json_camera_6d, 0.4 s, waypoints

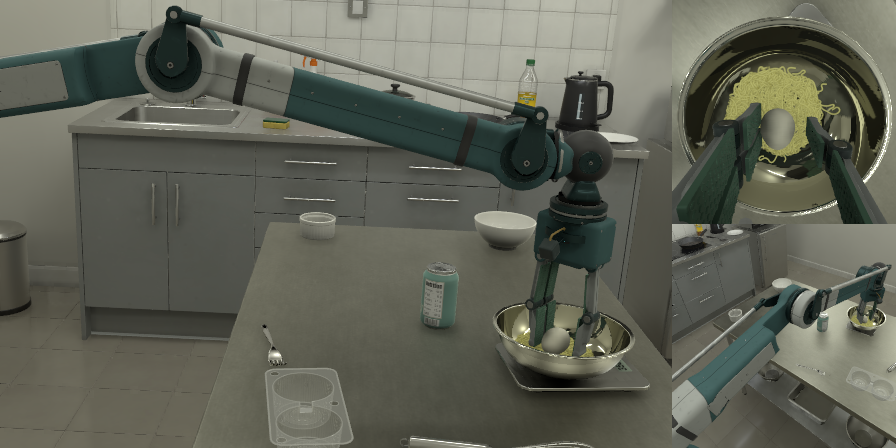R 374 185 1404, -4 95 30, 73 23 -64, 58. Camera 1520, 4 -96 -29
{"arm": {"position": [0.374, 0.185, 1.404], "rotation": [0.682, -0.190, 0.707, 0.731, 0.234, -0.641], "gripper": 0.058}}

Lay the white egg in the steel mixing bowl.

{"arm": {"position": [0.377, 0.117, 1.383], "rotation": [0.682, -0.190, 0.707, 0.730, 0.232, -0.642], "gripper": 0.058}}
